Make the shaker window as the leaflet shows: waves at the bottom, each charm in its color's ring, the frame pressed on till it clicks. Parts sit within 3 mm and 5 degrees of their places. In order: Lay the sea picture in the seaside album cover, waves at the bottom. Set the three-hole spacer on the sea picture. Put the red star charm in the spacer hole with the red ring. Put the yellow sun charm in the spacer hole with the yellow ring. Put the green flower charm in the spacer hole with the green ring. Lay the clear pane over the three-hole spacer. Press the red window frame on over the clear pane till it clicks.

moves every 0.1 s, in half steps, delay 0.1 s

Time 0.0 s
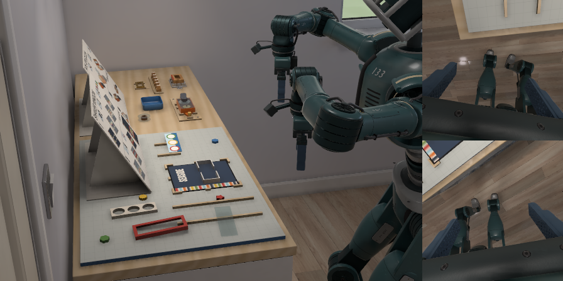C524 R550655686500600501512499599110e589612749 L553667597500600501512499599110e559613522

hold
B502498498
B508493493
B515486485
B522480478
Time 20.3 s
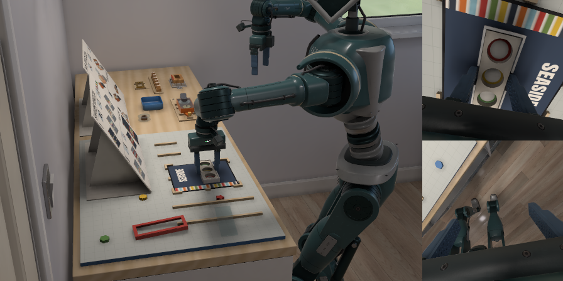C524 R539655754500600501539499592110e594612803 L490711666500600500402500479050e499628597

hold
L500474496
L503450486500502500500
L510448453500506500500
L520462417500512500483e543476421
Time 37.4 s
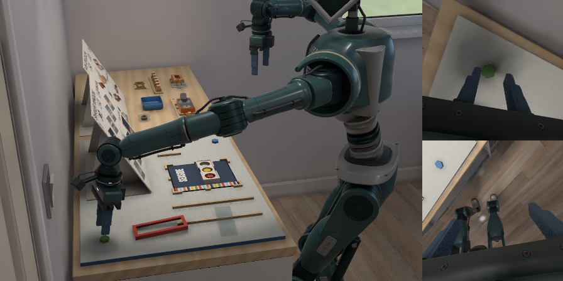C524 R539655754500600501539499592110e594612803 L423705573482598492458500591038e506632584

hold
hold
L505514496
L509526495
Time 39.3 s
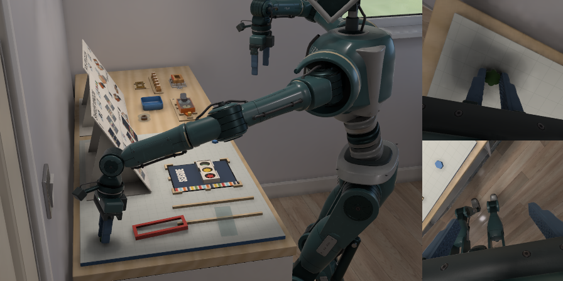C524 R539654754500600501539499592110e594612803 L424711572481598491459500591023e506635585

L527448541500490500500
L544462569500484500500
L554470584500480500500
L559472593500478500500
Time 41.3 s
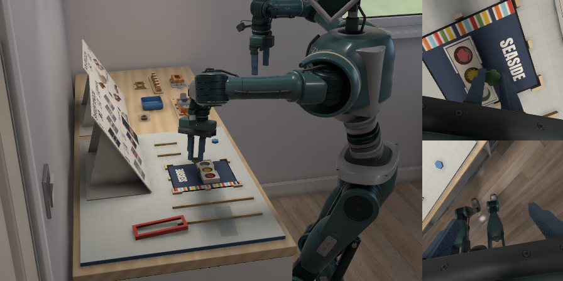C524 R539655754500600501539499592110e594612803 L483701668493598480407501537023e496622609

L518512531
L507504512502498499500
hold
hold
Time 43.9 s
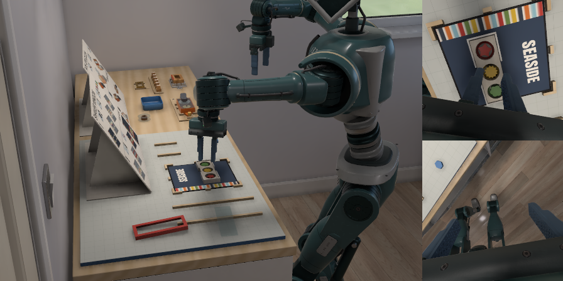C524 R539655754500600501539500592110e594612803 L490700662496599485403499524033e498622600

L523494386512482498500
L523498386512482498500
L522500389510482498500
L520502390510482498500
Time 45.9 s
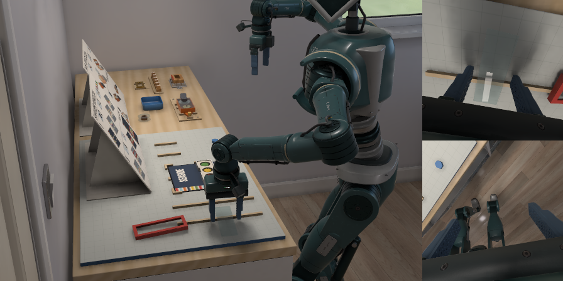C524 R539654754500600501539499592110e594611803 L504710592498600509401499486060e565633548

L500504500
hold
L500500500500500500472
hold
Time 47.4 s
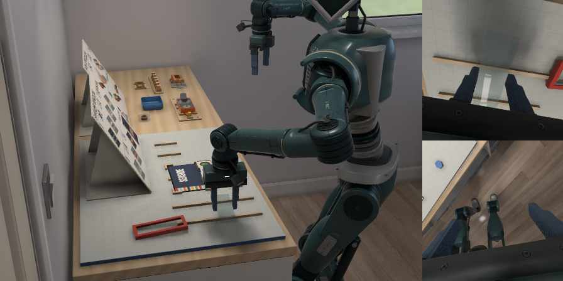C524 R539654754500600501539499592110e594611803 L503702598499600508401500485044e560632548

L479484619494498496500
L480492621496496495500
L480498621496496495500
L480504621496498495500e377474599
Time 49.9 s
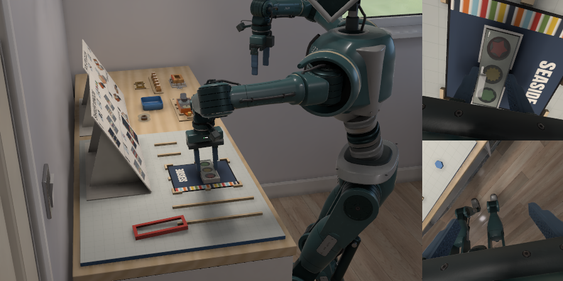C524 R539654754500600501539499592110e594611803 L490708666504600499402504479044e499626598

L502502499500500506500
hold
hold
hold
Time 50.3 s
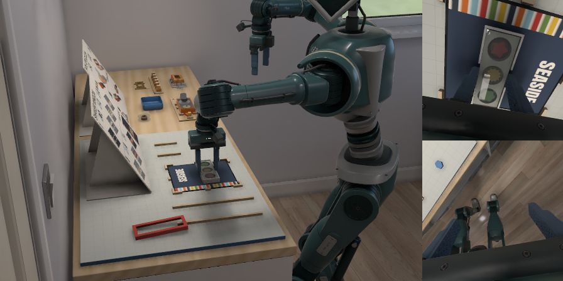C524 R539654754500600501539499592110e594611803 L490709666499600500402499479044e499626598

L500502500499500498510
L500502500500500500506
hold
hold
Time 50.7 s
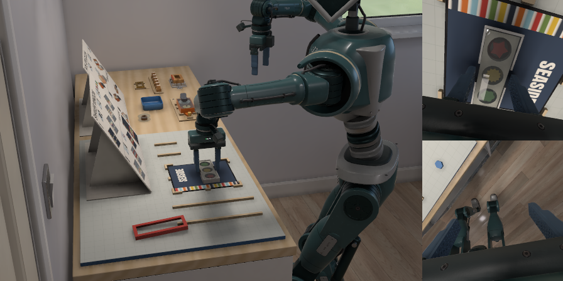C524 R539655754500600501539499592110e594611803 L490709666499600500402499479050e499626598

hold
hold
L496476489500508500500
L489452472500516500500
L474452439502532499500
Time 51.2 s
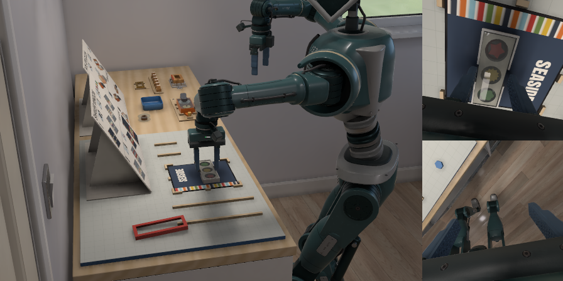C524 R539655754500600501539499592110e594611803 L489706664499600500401499483050e499625597

L465464409502548499523
L459476394502556499500
L458484392501560497500
L456492391501560497500
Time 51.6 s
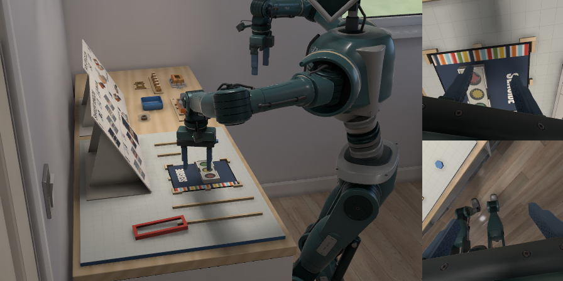C524 R539654754500600501539499592110e594611803 L482698644500600501402500519065e508622580

L455498389502560499500
L458500390502560499500
L458502390501560497500
L455504389501560497500
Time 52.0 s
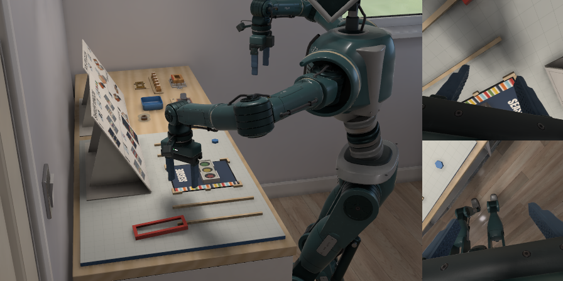C524 R539654754500600501539499592110e594611803 L472698619502600503420500560073e520624566

L455508389501560497500
L458516392501558497500
Re500502500 L461522399499556498500e502498499
L469520420500546500500
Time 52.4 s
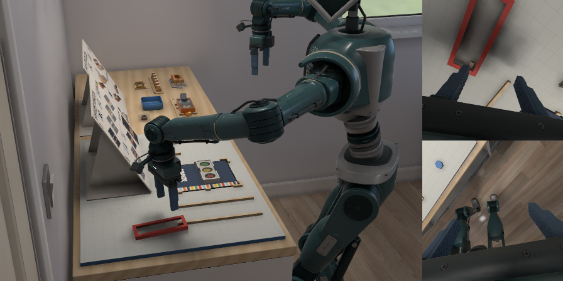C524 R539654754500600501539499592110e594611803 L463700595505600503454500589073e526626562

L476514443500532500500
L489510470500518500500
hold
L500500500
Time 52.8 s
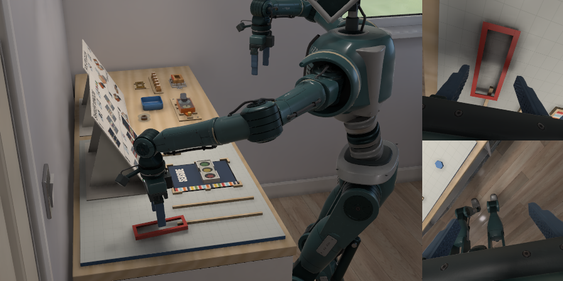C524 R539654754500600501539499592110e594612803 L459703585506600502473499596073e525626563

L500500500498500501500
hold
L500504500
L502518499
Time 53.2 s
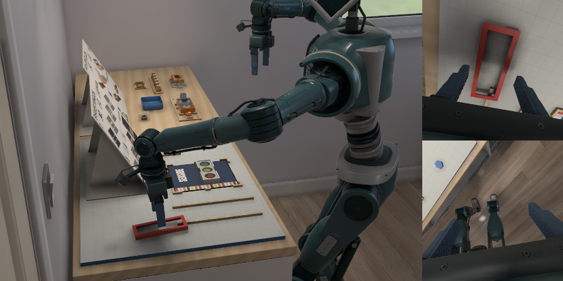C524 R539654754500600501539499592110e594612803 L459703584505600502473500596073e525626563

L501534497
L501538497
L501530497
L501516497
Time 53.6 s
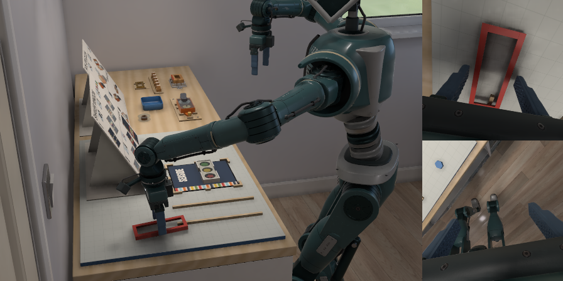C524 R539655754500600501539499592110e594612803 L460710584506600501473500596073e523627564

L500504500
hold
L500500500500500500472
L500500500
hold
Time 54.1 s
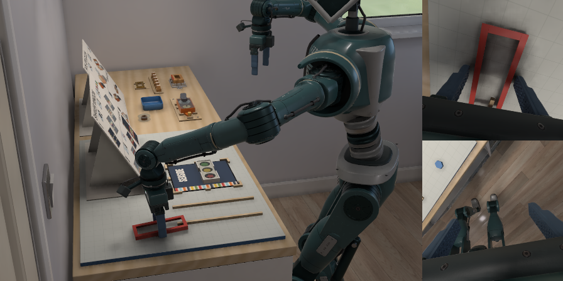C524 R539655754500600501539499592110e594612803 L460711584505600501473500596068e523628564

hold
hold
hold
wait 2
L503472507500496500500
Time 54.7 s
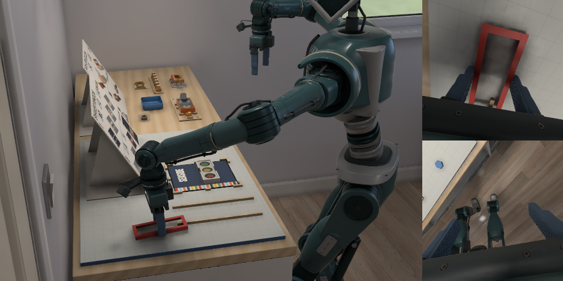C524 R539654754500600501539499592110e594612803 L460711584505600501473500596057e523628564

L507444523498488501500
L520442557496470501500
L533454590496452501500
L539470607496442501500
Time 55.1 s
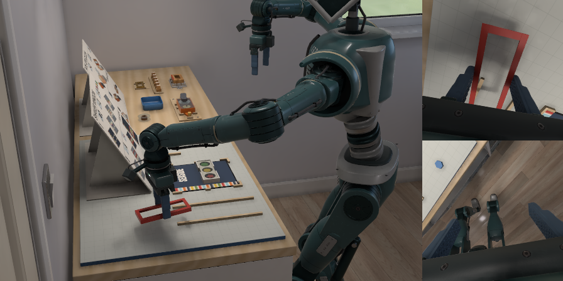C524 R539654754500600501539499592110e594612803 L463701593504600500458501591057e525626562

L541480613496440501500e479486519
L544490614496440500500e468482527
L544496614496440500500
L544500614496440500500
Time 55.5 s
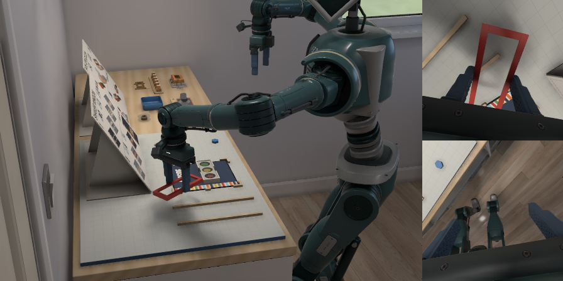C524 R539655754500600501539499592110e594611803 L472697618504600499422504563057e521623566

L544502614495440498500
L542504615497438497500
L543510612497438499500e446488576
L542520610497440499500
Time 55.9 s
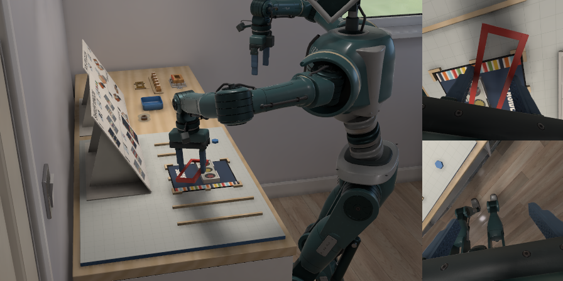C524 R539655754500600501539499592110e594612803 L481698644506600497403507522057e510622578

L539526603497444497500
L532528582497454497500
L522524558499468498500
L510514531500482500500
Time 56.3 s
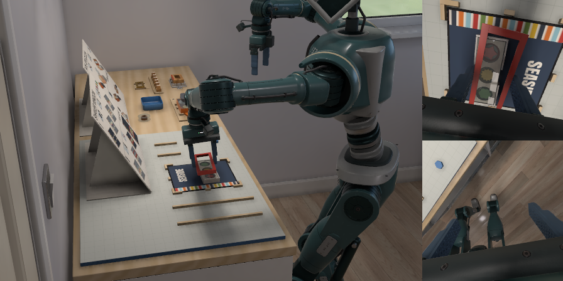C524 R539655754500600501539499592110e594612803 L489703664509600497402509484057e500622596

hold
hold
hold
hold
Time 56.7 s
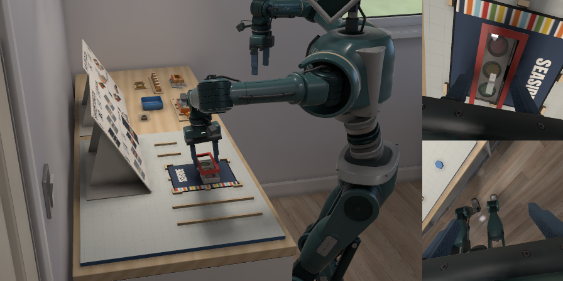C524 R539654754500600501539499592110e594612803 L489704667509600498403509479057e498623600

hold
L500508500502500499500
L500516500
L500516500
L500512500
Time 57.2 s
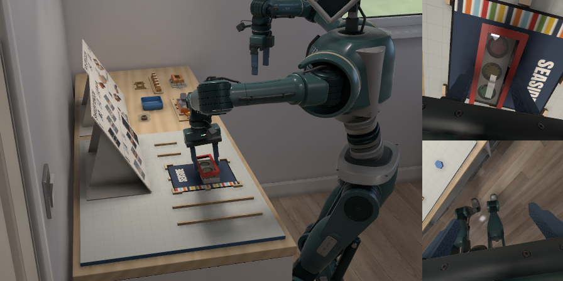C524 R539654754500600501539499592110e594612803 L489707667510600498403509479057e498624599

L504506499
L507502495
L505502496500500504500
L502504499502500510500
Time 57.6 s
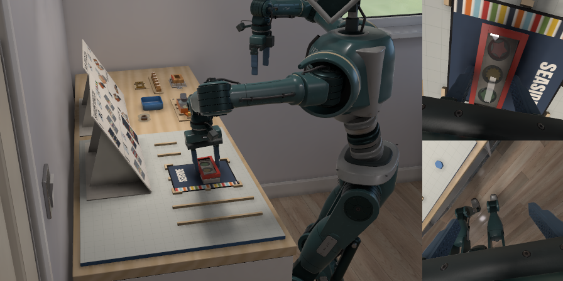C524 R539655754500600501539499592110e594612803 L490708666509600498403508479057e498625599

L500504500502500512500
L500504500502500510500
L499508503502500506500
L499510503
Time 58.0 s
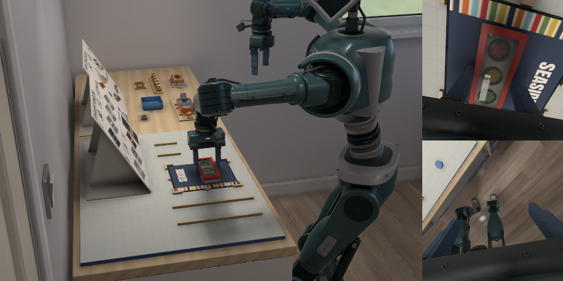C524 R539654754500600501539499592110e594612803 L490709666501600500402501479057e499625598

hold
hold
L500508500
L500516500
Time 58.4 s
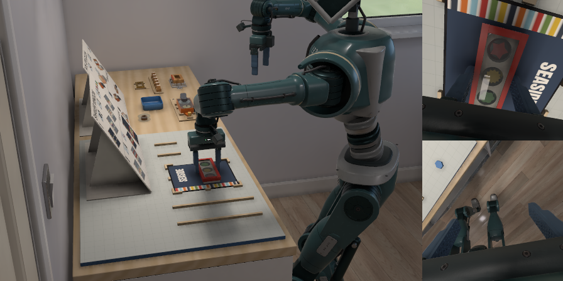C524 R539654754500600501539499592110e594612803 L490710666501600500402501479057e499625598

L500520500
L502526499
L502528499
L500530500
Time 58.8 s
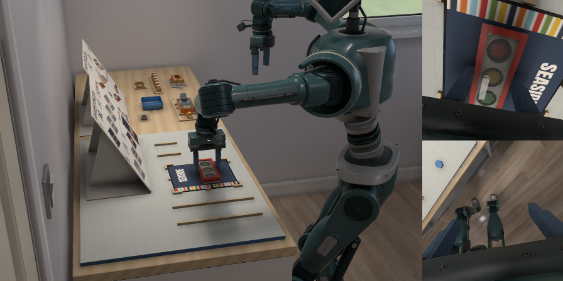C524 R539654754500600501539499592110e594612803 L490710666500600500402500479057e499626598

hold
hold
L500522500
L500514500
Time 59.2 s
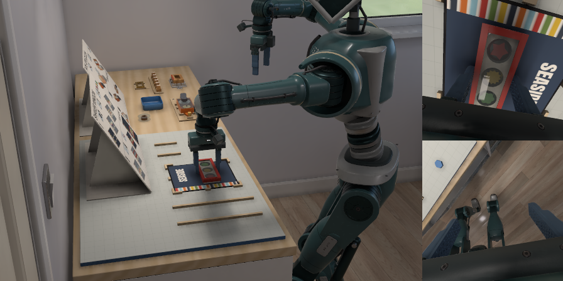C524 R540654754500600501539499592110e594612803 L490710666500600500402500479057e499626598

L500506500e498496507
L500500500
L501496502
L501494502
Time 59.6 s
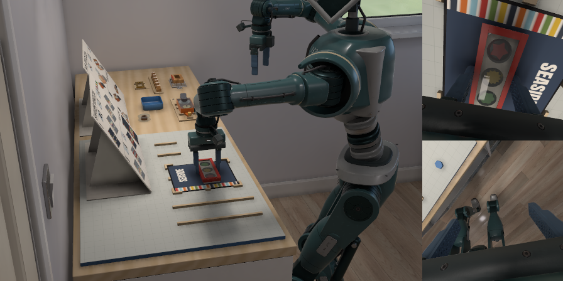C524 R539655754500600501539499592110e594612803 L490710666500600500402501479057e499625598

hold
hold
hold
L500502500
L500506500
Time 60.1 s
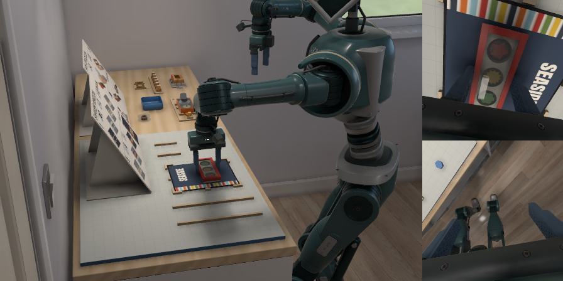C524 R539654754500600501539499592110e594612803 L490710666501600500402501479057e498625599

hold
L500502500500500500511
L500502500
hold
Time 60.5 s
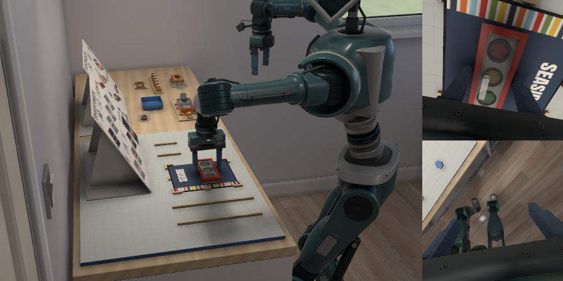C524 R539654754500600501539499592110e594612803 L490710666500600500402500479067e499625598

hold
L500496500
L500476500
L502450499
L515426494
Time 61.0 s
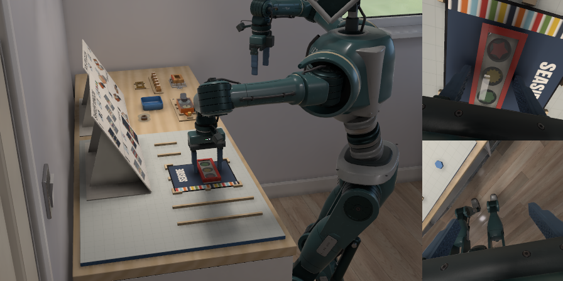C524 R539655754500600501539499592110e594612803 L490708666501600500402501479068e499624598

L530414489498500501500
L551418483
L571428477500500500512e521468471
L576438475e522470468
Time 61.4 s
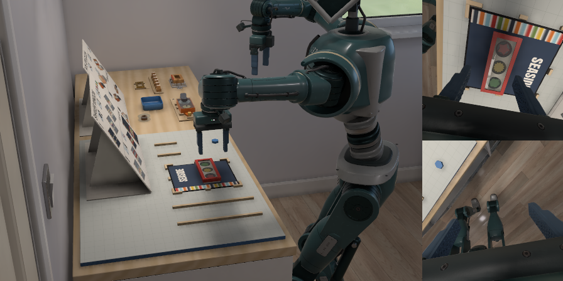C524 R539654754500600501539499592110e594612803 L497691664500600500402500479068e502617592

L572444477e520474475
L557458482
L540472487
L521486494
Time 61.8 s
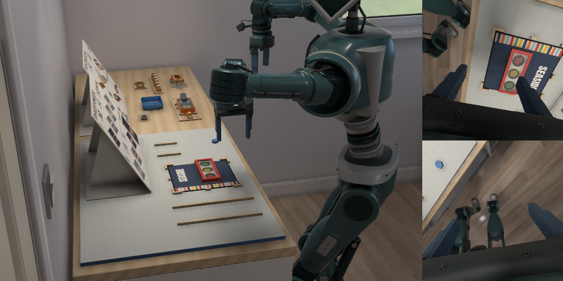C524 R539655754500600501539499592110e594612803 L512678659500600500402500479080e506611586

hold
hold
hold
hold
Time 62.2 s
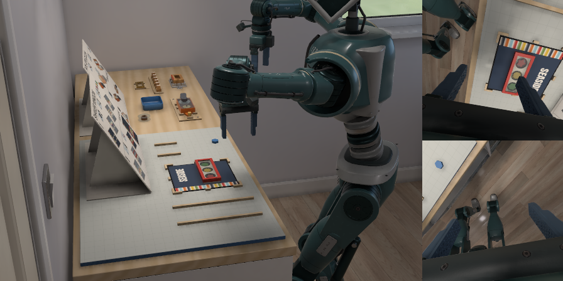C524 R539654754500600501539499592110e594612803 L515677659500600500402500479080e507611585

hold
hold
hold
hold
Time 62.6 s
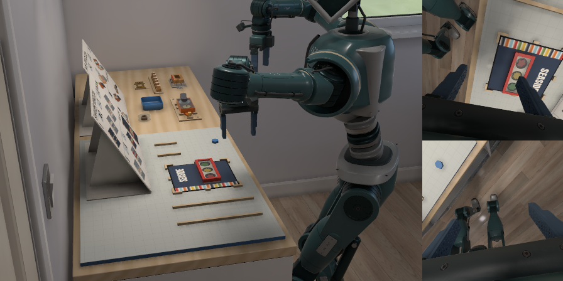C524 R539654754500600501539499592110e594612803 L515677659500600500402501479080e507611585

hold
hold
hold
hold
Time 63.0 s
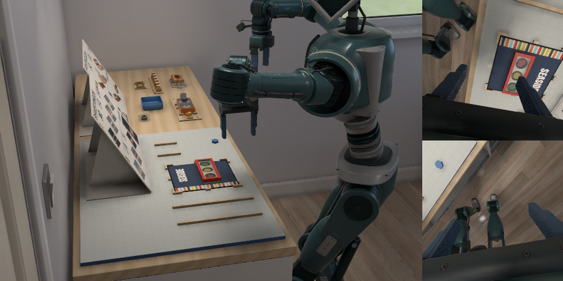C524 R539654754500600501539499592110e594612803 L515677659500600500402501479080e507611585

done
